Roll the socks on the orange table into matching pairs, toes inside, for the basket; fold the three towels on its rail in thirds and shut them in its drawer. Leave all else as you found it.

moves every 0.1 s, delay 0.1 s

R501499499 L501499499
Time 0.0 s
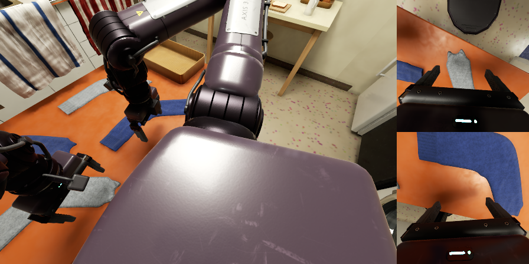C557 R462611328500600500526500596110e526523358 L430605272500600500474500403110e443491208 E425557

E510497
E534488
E567476
E599465
E621457
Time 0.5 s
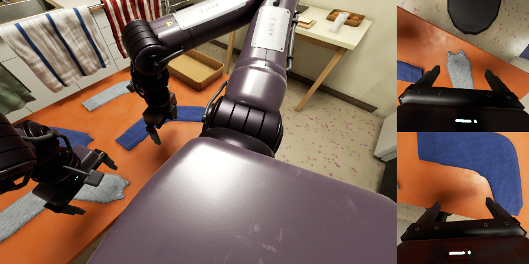C554 R479611333500600500543500590110e547524351 L438606283500600500457500410110e440492217 E435554

E627455
E618458
E594467
E559479
hold
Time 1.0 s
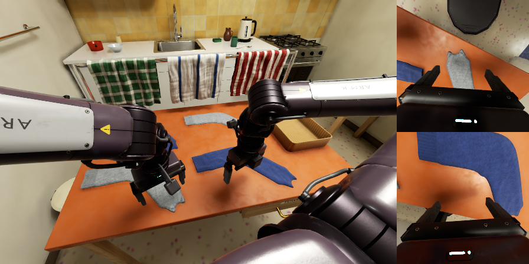C541 R540615324500600500587500549110e607528299 L478610308500600500413500451110e442496253 E471541

hold
hold
hold
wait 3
B505504492
B514511477
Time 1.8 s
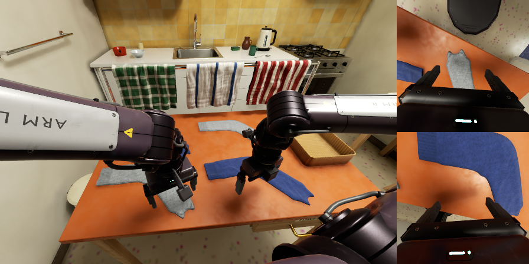C540 R546616321500600500590500543110e611528292 L483611309500600500410500457110e443496256 E474540

B524520460
B532526447
B538530439
L499500499 B540531436
B539530437
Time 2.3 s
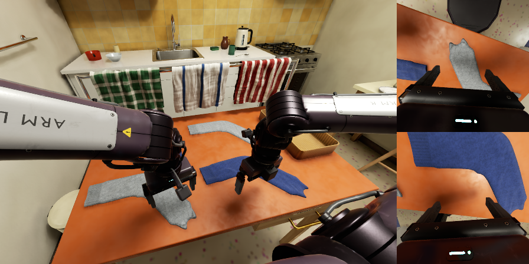C540 R546616322500600500590500543110e610528293 L483611309500600500410500456110e443496257 E474540

B535527443
B527522454
B518515469
B508507486
hold
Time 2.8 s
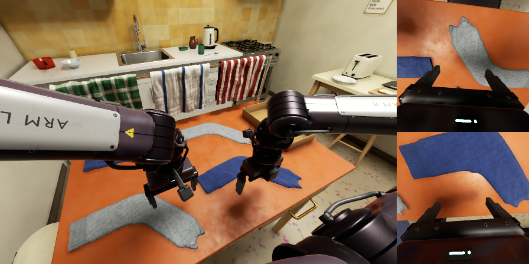C540 R547616321500600500590500543110e612529291 L484611309500600499410500457110e445496256 E474540

hold
hold
hold
hold
hold
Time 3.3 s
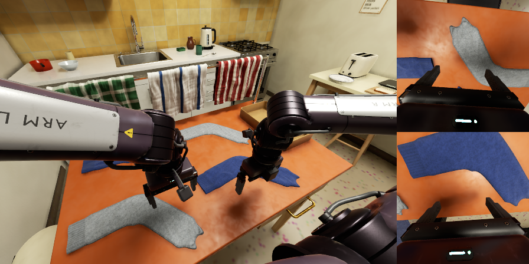C540 R546616322500600500590500543110e610528292 L483611309500600500410500457110e443496257 E474540

hold
hold
E506502
E527506
E556513
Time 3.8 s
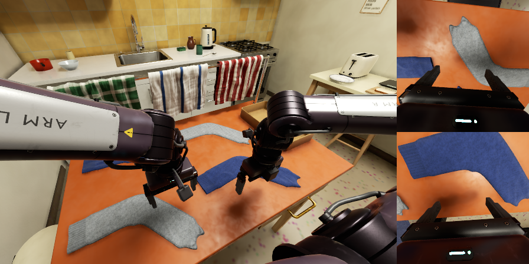C540 R547616321500600500590500543110e611528292 L483611309500600500410500457110e443496257 E474540

E582518
E589520
E573516
E544510
hold
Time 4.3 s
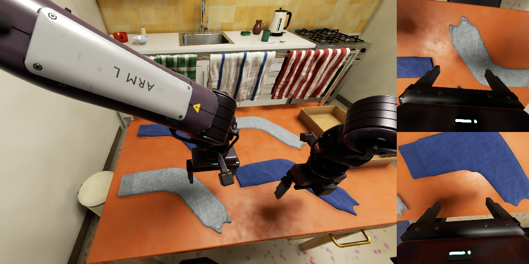C545 R577614299500600500600500507110e626527248 L514609311500600500400500493110e457494277 E496545

hold
hold
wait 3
L499499500
L500498503501497499500
L503496509501491497500
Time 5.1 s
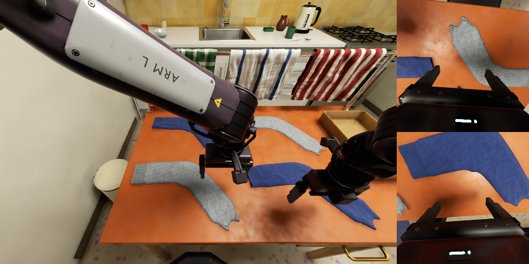C546 R581614294500600500600500500110e627527239 L519609310500600500400500500110e460494280 E500546

L506492518502485495500
L508489527503478493500
L508486535503471491500
L504483543503464490500
L499482551502458488500
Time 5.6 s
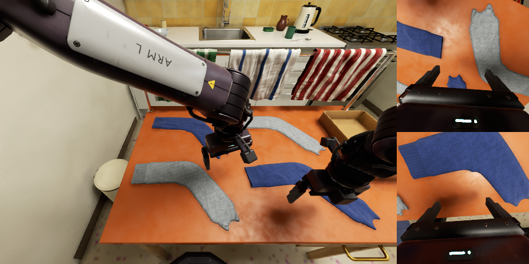C546 R581614294500600500600500500110e627527239 L523604322510599505407511466110e456497285 E500546

L492482557501454487500
L482484563500449486500e477520521
L471487565499446486500e475523521
L459492565497444486500
L449496562497443486500
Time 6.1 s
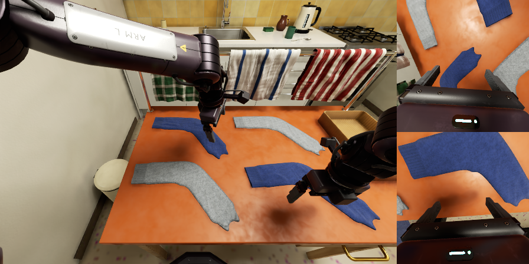C546 R581614294500600500600500500110e627527239 L516596355521595521475526407110e443506294 E500546

L441501556496443486500
L434507549496445487500
L431511541496448489500
L430514532496451491500
L434515523497456493500
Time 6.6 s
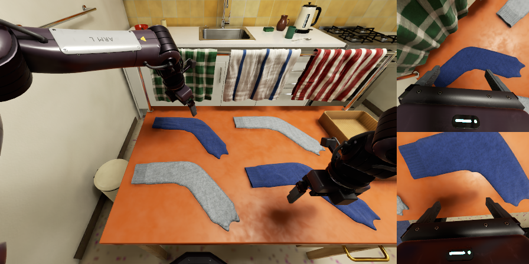C546 R582614294500600500600500500110e627527239 L484598385515593534574512434110e430518301 E500546

L442514515498463494500
L451512509498470496500
L462510504498478497500
L476506502499486498500
L488503500500493500500
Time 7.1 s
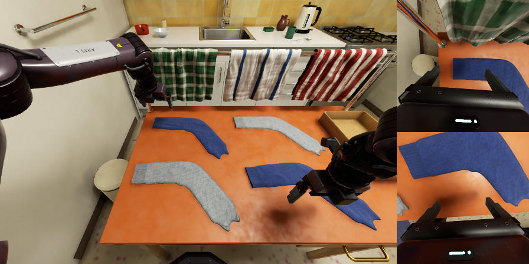C546 R582614294500600500600500500110e628527238 L454606394502594534600500493110e422527302 E500546

hold
hold
hold
hold
hold
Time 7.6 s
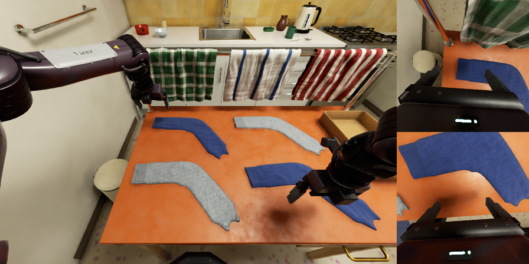C546 R582614294500600500600500500110e627527239 L451607394500594534600500499110e421528302 E500546

hold
L498498497
hold
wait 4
R499500500500501501500
R497500501500501503500
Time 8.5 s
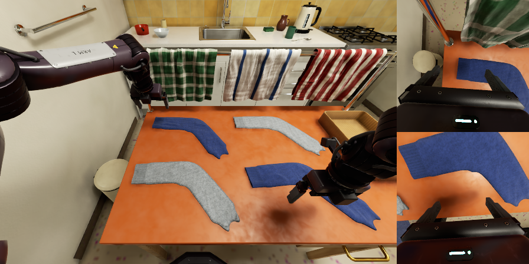C546 R582614294500600500600500500110e627527239 L451606394500594534600500499110e421527302 E500546

R495501502500502505500
R494501503501503506500
R493502504501503508500
R491503506501503510500
R488503508501503511500e505522499
